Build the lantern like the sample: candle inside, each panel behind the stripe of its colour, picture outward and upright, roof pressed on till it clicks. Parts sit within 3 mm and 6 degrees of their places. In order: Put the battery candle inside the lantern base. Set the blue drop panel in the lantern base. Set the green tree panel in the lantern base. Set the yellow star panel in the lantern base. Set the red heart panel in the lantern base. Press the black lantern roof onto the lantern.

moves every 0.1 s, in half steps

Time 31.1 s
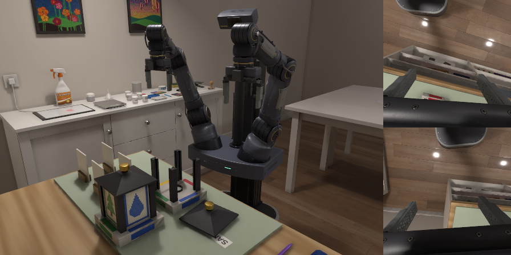C518 R466560564500600500579500439110e482533634 L544562492500600500579500439110e592535545

R501498503 L501498503
R501496503 L501496503
R501488503e501490498 L501488503e498490499
R502478501e500476500 L501476503e500476500
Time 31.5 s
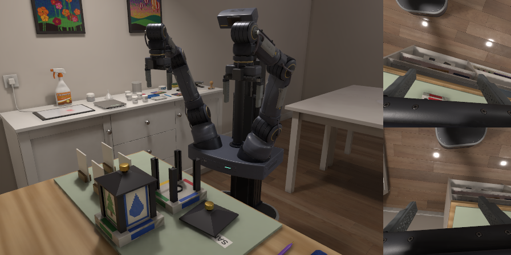C518 R466558564500600500579500439110e482532634 L544560492500600500579500439110e592534545

R501466503e498464499 L501466503e500464500
R499456502e499460497 L502458501e499460497
R499450502e500460496 L499450502e495460496
R502450501e500460494 L499448502e493460497
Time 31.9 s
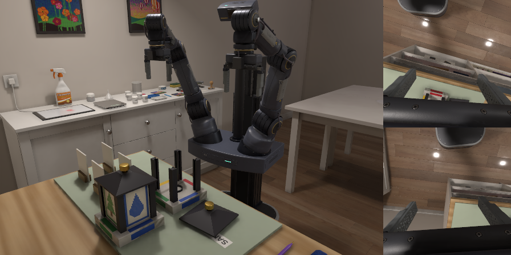C518 R466548564500600500579500439110e482524633 L544550492500600500579500439110e592526545

R501454503e501460498 L501454503e496460499
R501458503e500460500 L502458501e500460500
R501458503e500458500 L502458501e500460500
R501458503e499458497 L501456503e498458499
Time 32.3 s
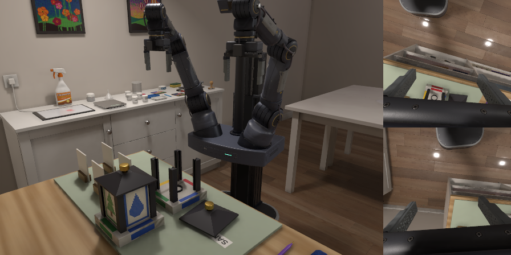C518 R466539564500600500579500439110e482515633 L544541492500600500579500439110e591517545

R501458503e499460497 L501456503e498460499
R499460502e498460499 L501460503e501460498
R500460500e500460500 L499460502e501460498
R502458501e501458498 L501458503e498458499
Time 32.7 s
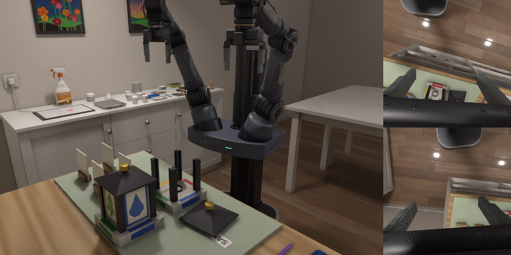C518 R466530564500600500579500439110e482506633 L544532492500600500579500439110e591508545

R501456503e501458498 L501456503e498458499
R501458503e500458500 L501458503e500458500
R501458503e500458500 L502458501e498458499
R501458503e500458500 L502456501e498458499
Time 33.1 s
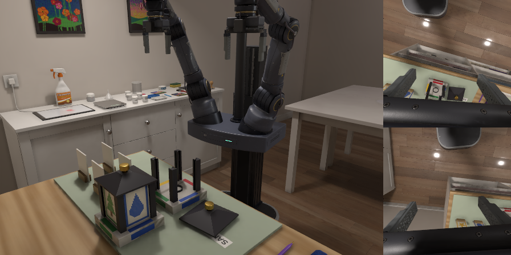C518 R466521564500600500579500439110e482496633 L544522492500600500579500439110e591499545

R501458503e498460499 L501458503e499460497
R501458503e498460499 L501460503e501460498
R501460503e500460500 L501460503e500458500
R501466503e500458504 L501466503e504458501
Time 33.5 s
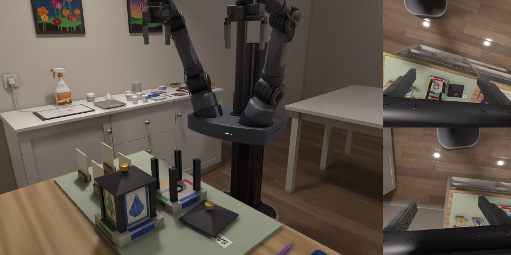C518 R466512564500600500579500439110e482487633 L544514492500600500579500439110e591489545

R501478503e500468504 L501478503e504466501
R501488503e499484502 L501488503e502484501
hold
hold
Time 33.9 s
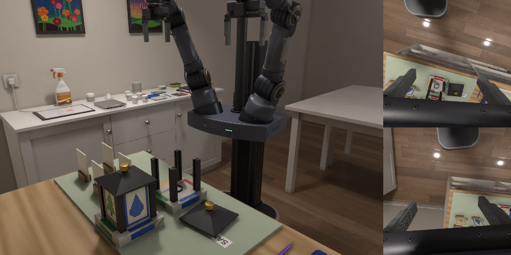C518 R466510564500600500579500439110e482483634 L544512492500600500579500439110e592485545

hold
hold
B503503500
B509509500
B517516500
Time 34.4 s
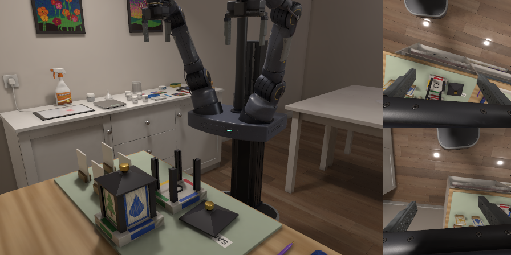C518 R466510563500600500579500439110e483483632 L544511491500600500579500439110e592485543

B525523500
B532531500
B537536500
B542540500
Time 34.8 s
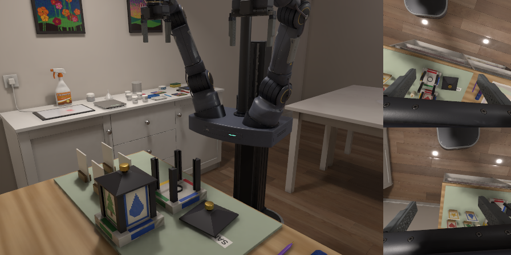C518 R468510544500600500579500439110e485483613 L546512472500600500579500439110e594485524

B545542500
B547545500
B548546500
B546544500
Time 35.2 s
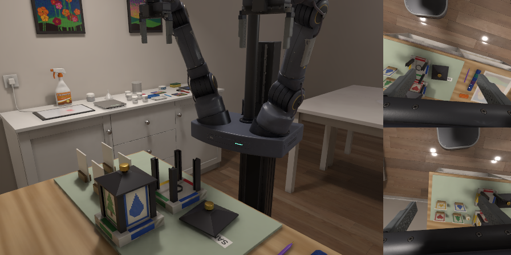C518 R471510515500600500579500439110e488483585 L549512443500600500579500439110e597485496

B544542501
B540539501
B535534500
B528527500
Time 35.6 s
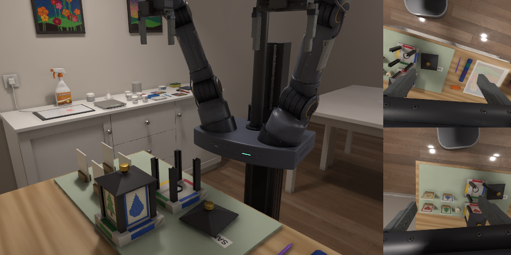C518 R474510490500600500579500439110e490483561 L552512418500600500579500439110e600485472

B522520500
B514513500
B506506500
hold
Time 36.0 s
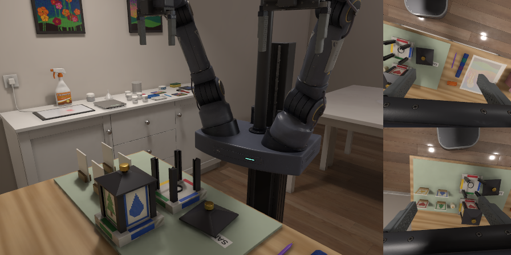C518 R475510481500600500579500439110e491483552 L553512409500600500579500439110e601485463

hold
hold
hold
hold
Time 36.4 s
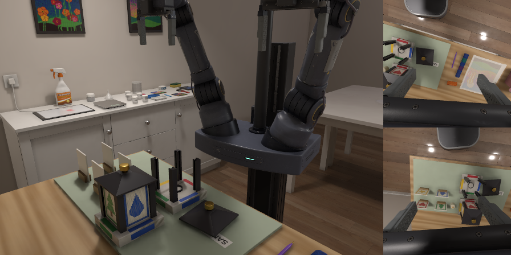C518 R475510482500600500579500439110e491483552 L553512410500600500579500439110e601485463

hold
hold
R497510497500498500460
R492526486500496500460
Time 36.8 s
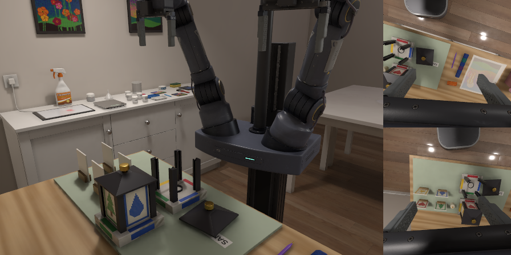C518 R474512481500600500580500440110e491483551 L553512410500600500579500439110e601485463

R482550474500488500460
R476570463500476500500
R472582455500466500460
R471586453498460499474
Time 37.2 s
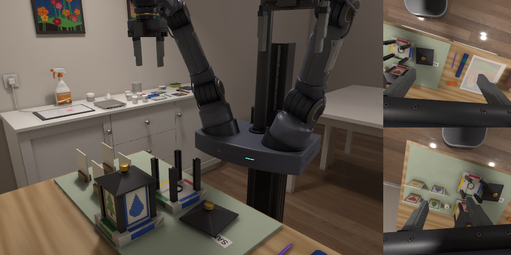C518 R469527472500600501590500457060e488485547 L553512410500600500579500439110e601485463

R469586452497458501500
R467588451499456502500
R469586452500456500500
R471584453498458499500
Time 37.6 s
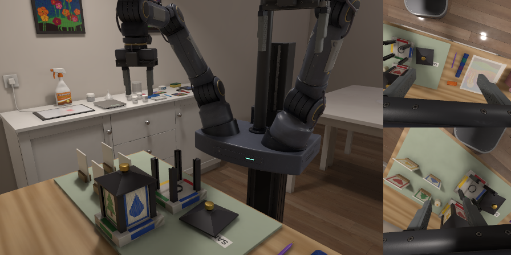C518 R462547461500600501599500489055e482490538 L553512410500600500579500439110e601485463

R471584453497458501500
R470584454499458502500
R469586452500458500500
R469586452498458499500
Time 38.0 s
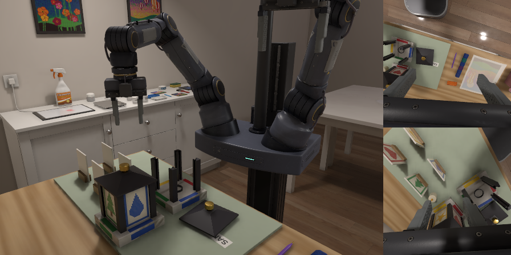C518 R455567450500600501598499521055e476498527 L553512410500600500579500439110e601485463

R469588452498456499500
R470586454497458501500
R470588454499458502500
R472586455499458502500
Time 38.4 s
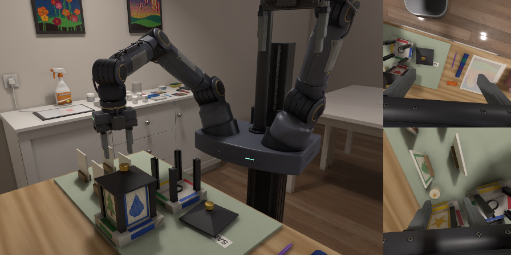C518 R448586439500600501586499552055e470511515 L553512410500600500579500439110e601485463

R475582458498464499500
R478576464498472499500
R482558474499484502500
R489536485499494502500
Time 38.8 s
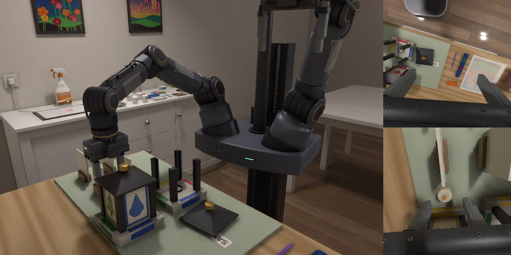C518 R443601432500600501575499566055e467525505 L553512410500600500579500439110e601485463

R496514494
hold
hold
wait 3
R502496505
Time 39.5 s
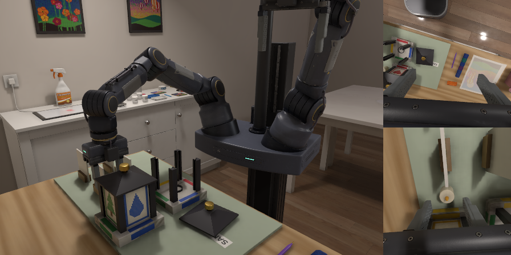C518 R443602432500600500575500566055e467527504 L553512410500600500579500439110e601485463

hold
hold
hold
R500504500
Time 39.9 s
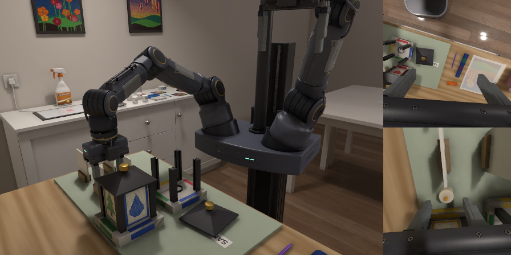C518 R443602432500600500575500566055e467526505 L553512410500600500579500439110e601485463

R500512500
R499524502
R499534502500498500500
R500538500
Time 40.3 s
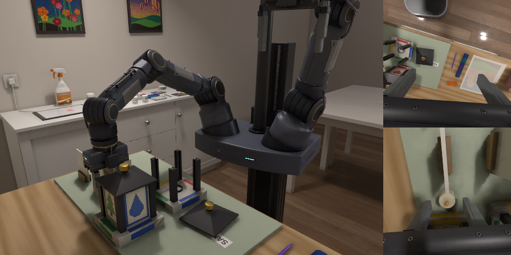C518 R442609432500600500575500567055e466529504 L553512410500600500579500439110e601485463

R500536500500500500472
R499526502
R501516503
R501506503
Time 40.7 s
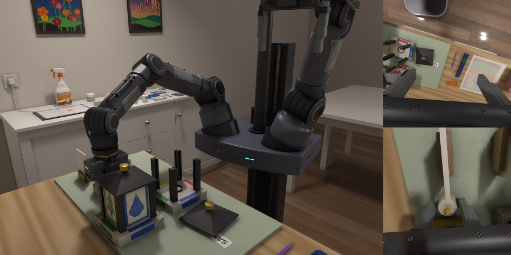C518 R442614431500600500575500566035e466532503 L553512410500600500579500439110e601485463

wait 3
R501498503500500500495
hold
hold
R502486501
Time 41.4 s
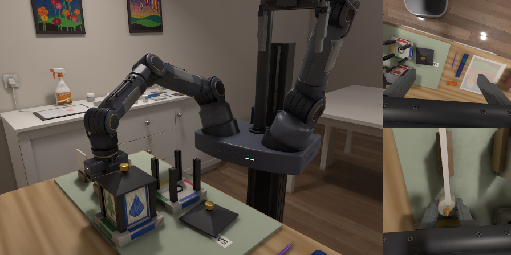C518 R442614432500600501575499566030e465532503 L553512410500600500579500439110e601485463

R502468501
R504442501497500501500
R507422503
R513406505e510464514
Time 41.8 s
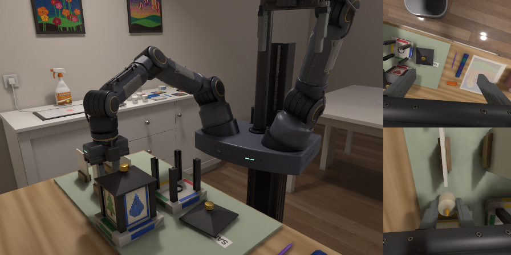C518 R443600432500600499575501566030e467526505 L553512410500600500579500439110e601485463

R521404508e512464513
R531406510e518460513
R543410510e522458515
R557416513
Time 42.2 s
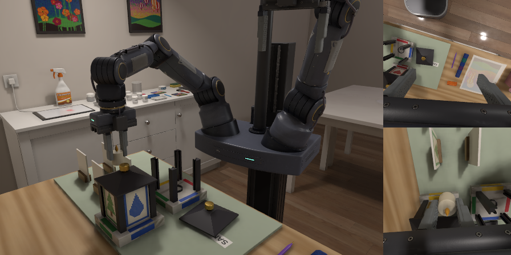C518 R451580433500600499575501566030e471516509 L553512410500600500579500439110e601485463

R570430518
R583448519
R590468522
R595490521501502498500
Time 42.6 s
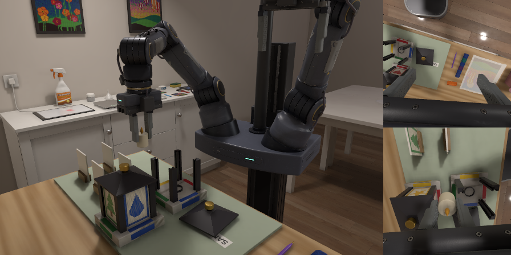C518 R469570437499600499575501566030e477505515 L553512410500600500579500439110e601485463

R595512521
R586532520
R568540518500500500500
R547538512
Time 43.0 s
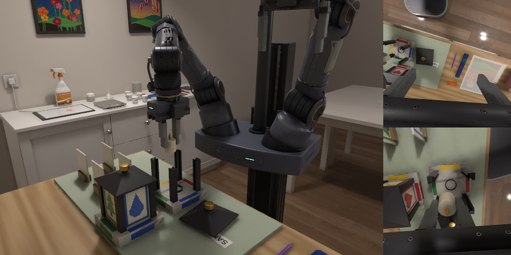C518 R487578440500600500575500566030e481501517 L553512410500600500579500439110e601485463

R525526507
R511512504
R503502503
hold
hold
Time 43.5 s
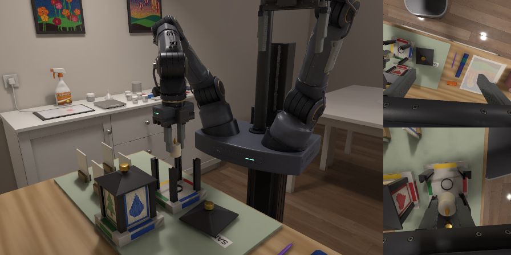C518 R489580441500600500575500566030e481501516 L553512410500600500579500439110e601485463

R500510500
R500526500502500501500
R499548502
R501566503501500503500
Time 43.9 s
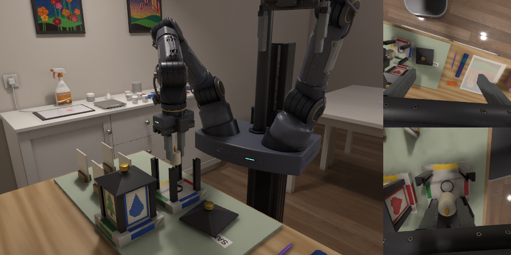C518 R489588440500600501575500566030e481503514 L553512410500600500579500439110e601485463

R501578503
R499578502
R499564502
R501550503
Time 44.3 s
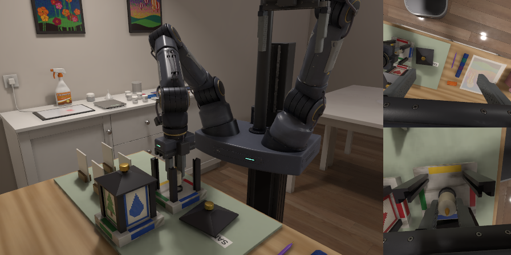C518 R489604440499600501575500566030e480508509 L553512410500600500579500439110e601485463

R501532503
R501520503500500500515
R499508502
hold
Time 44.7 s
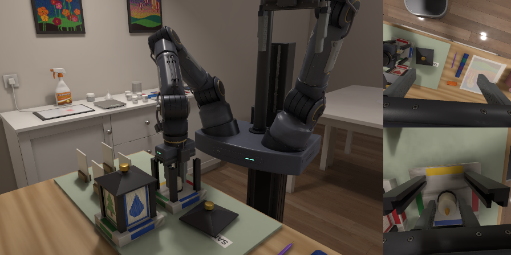C518 R489608440499600501575500566045e479510507 L553512410500600500579500439110e601485463

hold
hold
hold
R501482503498500499500
R501464503
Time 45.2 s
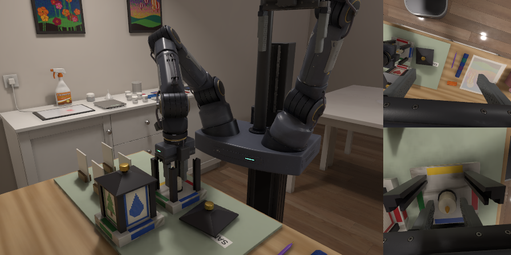C518 R489605440499600500576501566045e479509508 L553512410500600500579500439110e601485463

R501444503499500497500
R502428501499500497480
R499418502
R496420505
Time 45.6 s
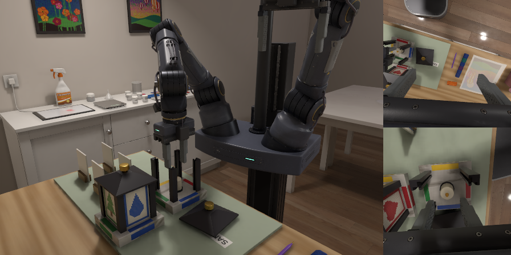C518 R489590440500600500575500566045e480504513 L553512410500600500579500439110e601485463

R467438519
R436458533e471488542
R412482546
R403504551
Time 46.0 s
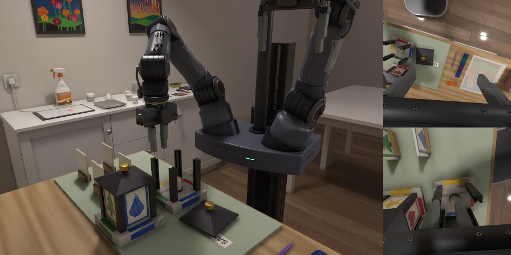C518 R474583448500600500576500566025e476500522 L553512410500600500579500439110e601485463

R406518550
R406524550
R409526549
R416528545
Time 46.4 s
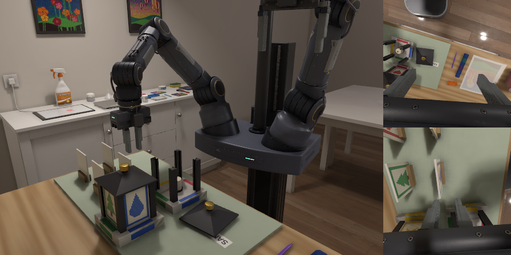C518 R454588459501600500576500566025e469502530 L553512410500600500579500439110e601485463

R443522532
R462514520
R484506509
hold
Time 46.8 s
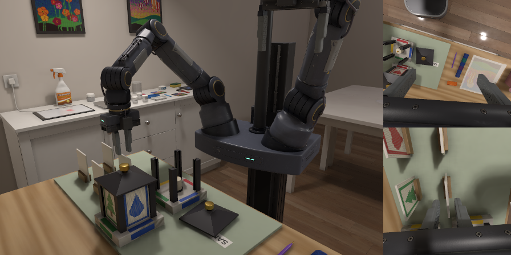C518 R447591462500600500576500566025e466503533 L553512410500600500579500439110e601485463

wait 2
R501498503
R501502503
R501510503
R502522501
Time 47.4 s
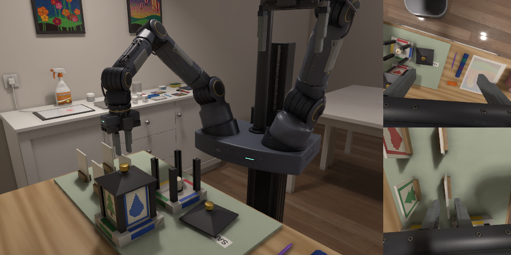C518 R447592462500600500576500566025e466503532 L553512410500600500579500439110e601485463

R502536501
R502538501500500500474
R501528503
R501514503
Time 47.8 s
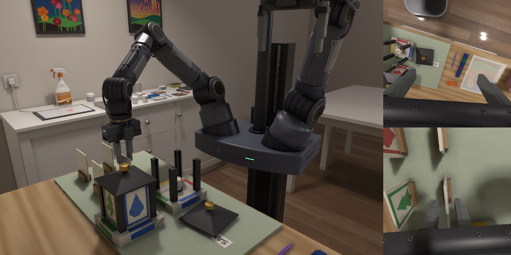C518 R447600462500600500575500566021e464506530 L553512410500600500579500439110e601485463

hold
hold
hold
hold
hold
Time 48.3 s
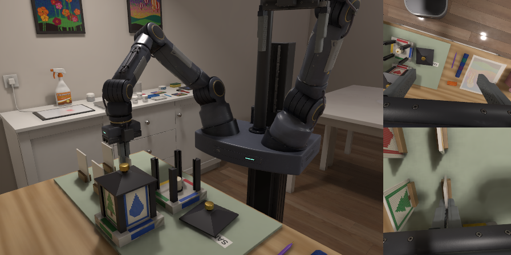C518 R447600462500600500575500566003e464506530 L553512410500600500579500439110e601485463

R501484503
R501466503
R502446501499502502500
R504428500500510500500
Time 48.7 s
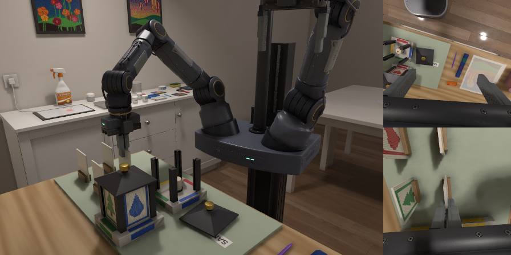C518 R447594462500600500576500565003e466504532 L553512410500600500579500439110e601485463

R513412494500530500500
R524406488500552500500
R541408477500564500500
R555416469500570500500
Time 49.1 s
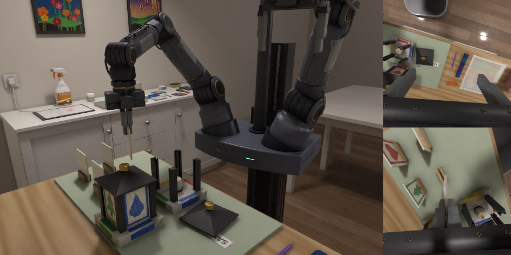C518 R453572458500600500596500530003e473497533 L553512410500600500579500439110e601485463

R568434462500570500500
R579446455500572500500
R587464452500572500500
R588480450500570500500
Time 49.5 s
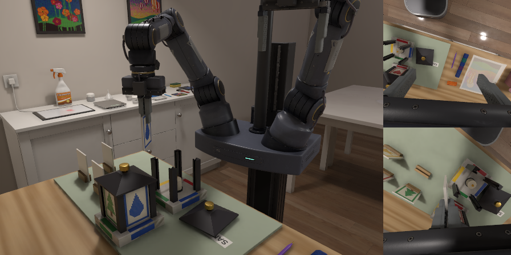C518 R471562448500600500597500476003e482494526 L553512410500600500579500439110e601485463

R590492449500572500500
R590502449500570500500
R587514452500564500500
R577524457498556499500e532516455
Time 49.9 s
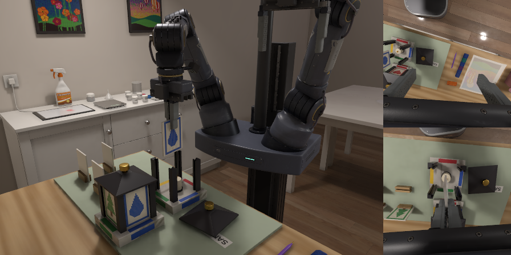C518 R490564436499600501574501433003e492496515 L553512410500600500579500439110e601485463

R556522470498536499500
R532516482498516499500
R515508495
R504502501
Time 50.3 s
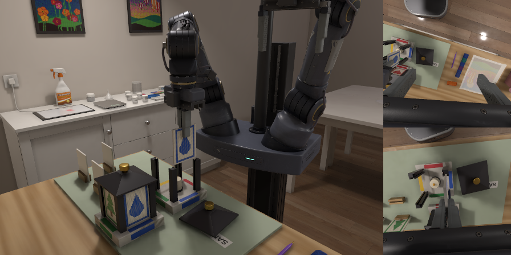C518 R496567432500600500565500424003e495498510 L553512410500600500579500439110e601485463

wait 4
R499500504
hold
hold
hold
R499500502
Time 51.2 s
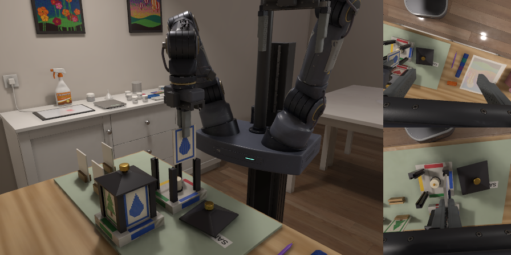C518 R496567432500600500565500424003e495498510 L553512410500600500579500439110e601485463

R499502502
R499506502
R499508502
R499510502
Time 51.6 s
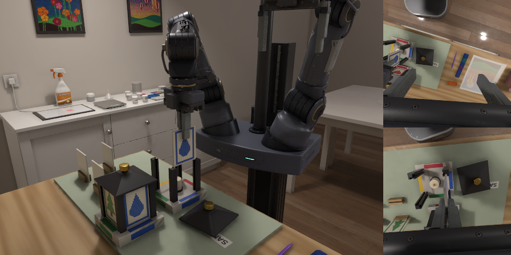C518 R496569432500600500565500424003e495498510 L553512410500600500579500439110e601485463

R499508502
R500506504
R500502504
hold
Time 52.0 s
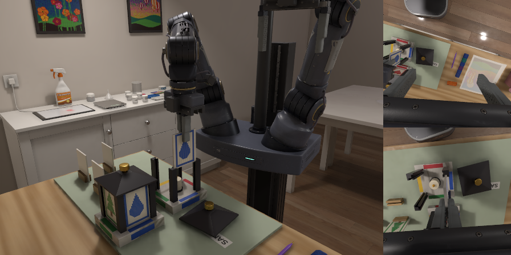C518 R496570432500600500565500424003e495498510 L553512410500600500579500439110e601485463

hold
R501508503
R501522503
R499540502
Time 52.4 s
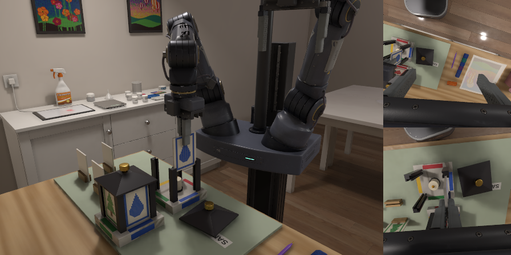C518 R496574432500600500565500424003e495498509 L553512410500600500579500439110e601485463

R499556502
R499566502
R501566503
R501556503
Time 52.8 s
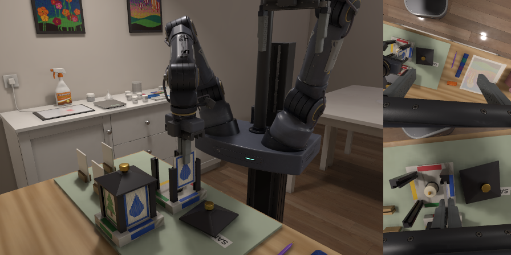C518 R496588432500600500565500424003e494502506 L553512410500600500579500439110e601485463

R501542503
R499528502
R499518502500500500517
hold
